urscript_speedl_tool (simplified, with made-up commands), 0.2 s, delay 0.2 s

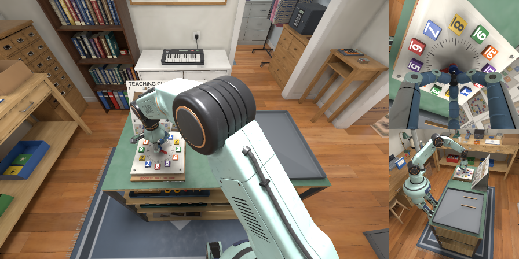R -170 602 409, 0 100 5, -11 -5 99, 12, tips 0 -15 132, 12 7 132, -12 6 132. Base. Head 0 50. Camera 702, 0 77 64, 100 0 0

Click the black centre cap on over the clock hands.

speedl(in_tool([0.000, 0.000, 0.000, 0.00, 0.00, 0.00]), a=5)
rq_move(255)
set_thumb([0.000, 0.000, 0.000])
set_index([0.005, -0.007, 0.001])
set_middle([0.000, 0.000, 0.000])
set_base([0.000, 0.000, 0.00])
set_head([0.00, 0.00])
